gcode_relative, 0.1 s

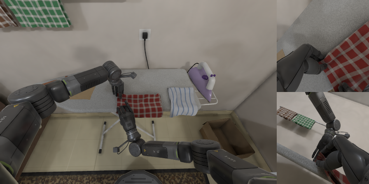R 451 109 904, 88 42 -22, 19 10 98, 7, tips 17 26 126, 21 49 125, 4 46 126, -12 47 122, -28 90 109. L 543 110 901, -38 2 -93, -93 4 38, 0, tips 16 -43 124, 21 -57 126, 4 -57 125, -13 -63 121, -28 -60 109. Base. Head 0 49. Camera 70 1 1483, 66 0 -75, 0 -100 0

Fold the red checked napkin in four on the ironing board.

T1 G91 G1 X0.0 Y-0.3 Z-0.5 A0.0 B0.0 C0.0 S0.0
T1 M100 (thumb) -0.3 1.6 0.2
